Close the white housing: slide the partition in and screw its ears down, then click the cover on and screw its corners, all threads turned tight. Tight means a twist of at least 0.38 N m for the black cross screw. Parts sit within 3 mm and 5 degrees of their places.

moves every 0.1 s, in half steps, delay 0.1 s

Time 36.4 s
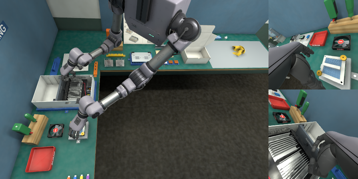C557 R399728413500600500413499452009t515530608i522563610m505544574r489540566l473538559e480686481 L432732320500600500564500577096t515512623i526395624m505394625r484394622l460398603e521665372

R550502592500512500500
R552502593500512500500
R552502593500512500500
R553502594501514498500
R549506589501514498500
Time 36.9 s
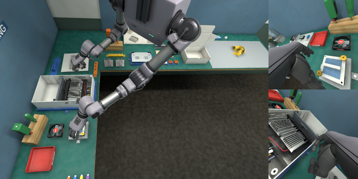C557 R414729440499600500407499463009t515530608i522563610m505544574r489540566l473538559e492673513 L432732320500600500564500577096t515512623i526395624m505394625r484394622l460398603e521665372

R547512585500514500500
R541528577500520500500
R536548566500526500500
R530568553500532500500
R527578546500536500500
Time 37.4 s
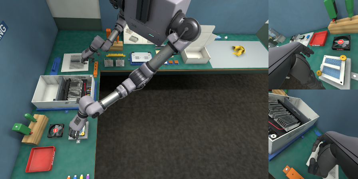C557 R426736460500600500402500481009t515530608i522563610m505544574r489540566l473538559e502664524 L432732320500600500564500577096t515512623i526395624m505394625r484394622l460398603e521665372

R523578539500536500500
R520570535500532500500
R514552526500522500500
R508538517500514500500
R501520506
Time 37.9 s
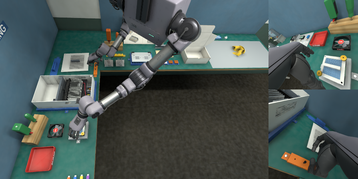C557 R431753469500600499400500508009t515530608i522563610m505544574r489540566l473538559e508668518 L432732320500600500564500577096t515512623i526395624m505394625r484394622l460398603e521665372

R501510503
hold
hold
hold
R501512498
